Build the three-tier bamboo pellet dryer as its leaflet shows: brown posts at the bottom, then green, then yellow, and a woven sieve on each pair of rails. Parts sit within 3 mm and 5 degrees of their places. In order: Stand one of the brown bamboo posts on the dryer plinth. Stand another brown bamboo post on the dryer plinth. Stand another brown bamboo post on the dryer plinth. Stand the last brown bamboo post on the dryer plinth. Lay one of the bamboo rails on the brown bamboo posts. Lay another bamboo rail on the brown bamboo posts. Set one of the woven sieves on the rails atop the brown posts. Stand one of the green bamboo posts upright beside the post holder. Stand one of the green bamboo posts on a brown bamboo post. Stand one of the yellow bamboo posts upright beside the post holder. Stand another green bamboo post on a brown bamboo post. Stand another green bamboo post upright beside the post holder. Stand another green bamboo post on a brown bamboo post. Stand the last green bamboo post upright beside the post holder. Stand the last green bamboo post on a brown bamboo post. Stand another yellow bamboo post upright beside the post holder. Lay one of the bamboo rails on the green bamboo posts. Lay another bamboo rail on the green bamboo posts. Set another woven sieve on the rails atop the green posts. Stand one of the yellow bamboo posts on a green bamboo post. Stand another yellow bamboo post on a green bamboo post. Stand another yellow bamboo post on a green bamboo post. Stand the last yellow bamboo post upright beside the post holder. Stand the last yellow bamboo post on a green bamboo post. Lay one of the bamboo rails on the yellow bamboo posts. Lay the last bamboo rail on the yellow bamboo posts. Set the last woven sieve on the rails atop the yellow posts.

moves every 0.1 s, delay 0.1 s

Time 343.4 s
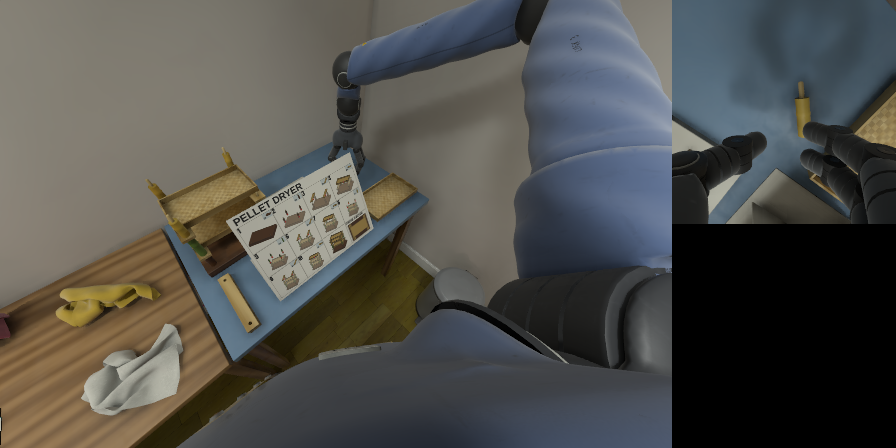C553 R510647436500600500598499480035t500471676i515528678m485528679e593516386

R518520504501495500500
R507518500500498500500
R501511499
hold
hold
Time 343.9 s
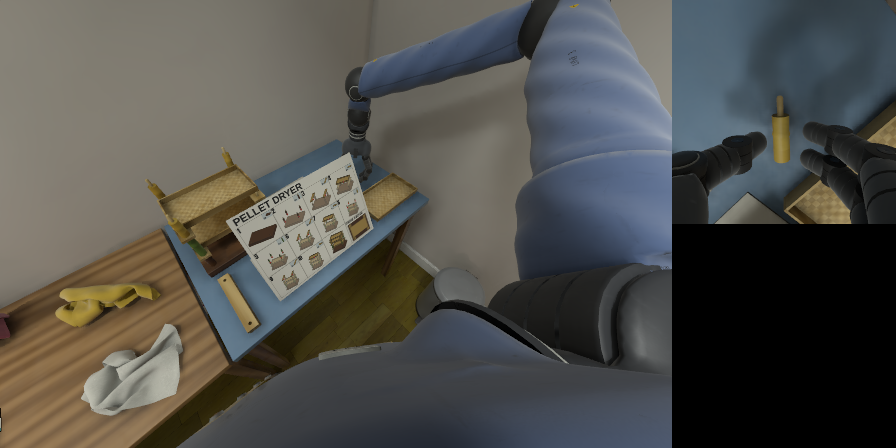C553 R516656438500600499599500486035t500471676i515528678m485528679e598522385

R499503499501497500500t500501501i500499500m500499500
R498509500501494500500e499513503
R498514500500495500500t500501500e500523504
R498516500500496500500e498520504
R499514499e497514503
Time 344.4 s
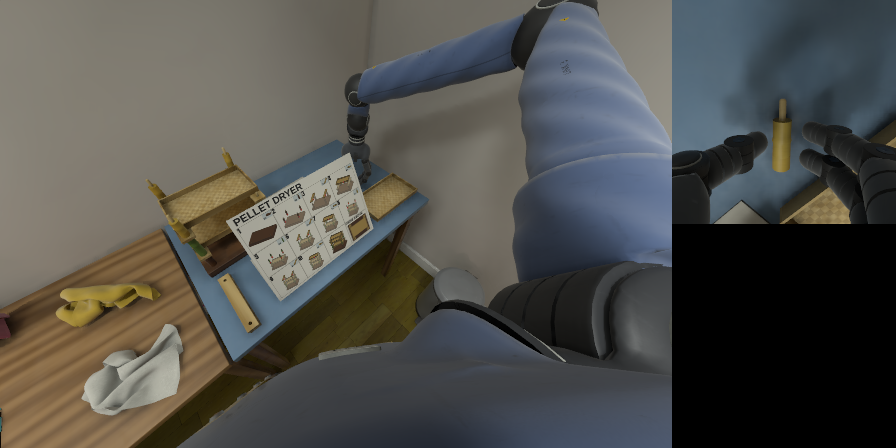C553 R516662439500600500600500492033t500472677i515527678m485527679e598526386

R499510499t500505500i500495500m500495500
R500505498m500494500
Rt500505500i500494500m500494500
R500500499t500505500i500494500m500494500
Rt500505500i500494500m500494500
